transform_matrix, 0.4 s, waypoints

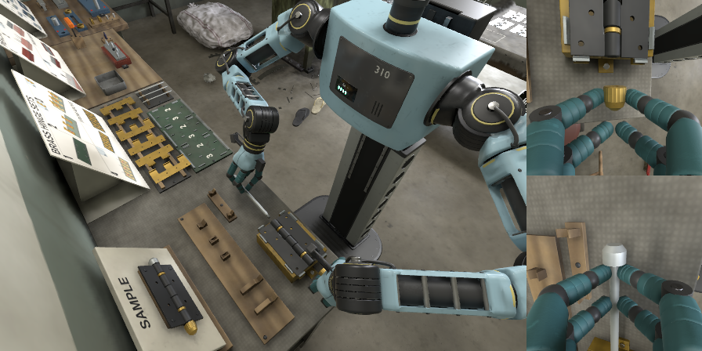R 389 -126 872, 34 0 -94, -94 -2 -34, 3, tips 19 -9 130, 19 10 130, -19 10 130, -19 -10 130. L 394 234 902, -25 -26 -93, -97 -1 26, 16, tips 18 17 131, 19 -16 131, -19 -8 128, -19 9 128. Base. Camera 652 316 1565, -38 -49 -79, -79 61 1
right matrix: 0.018 -0.939 0.342 0.389 -1.000 -0.018 0.005 -0.126 0.002 -0.342 -0.940 0.872; gripper: 0.003; thumb: 0.019 -0.009 0.130; index: 0.019 0.010 0.130; middle: -0.019 0.010 0.130; ring: -0.019 -0.010 0.130
left matrix: 0.077 -0.966 -0.247 0.394 -0.965 -0.010 -0.261 0.234 0.249 0.259 -0.933 0.902; gripper: 0.016; thumb: 0.018 0.017 0.131; index: 0.019 -0.016 0.131; middle: -0.019 -0.008 0.128; ring: -0.019 0.009 0.128
base: 0.000 0.000 0.000

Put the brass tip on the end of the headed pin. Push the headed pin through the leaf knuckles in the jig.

right matrix: 0.018 -0.939 0.343 0.389 -1.000 -0.017 0.007 -0.127 0.000 -0.343 -0.939 0.871; gripper: 0.000; thumb: 0.019 0.013 0.117; index: 0.019 -0.023 0.107; middle: -0.019 -0.022 0.108; ring: -0.019 0.023 0.109
left matrix: 0.076 -0.966 -0.247 0.393 -0.966 -0.010 -0.260 0.233 0.249 0.259 -0.933 0.902; gripper: 0.001; thumb: 0.018 0.009 0.128; index: 0.019 -0.003 0.126; middle: -0.019 -0.004 0.127; ring: -0.019 0.005 0.127
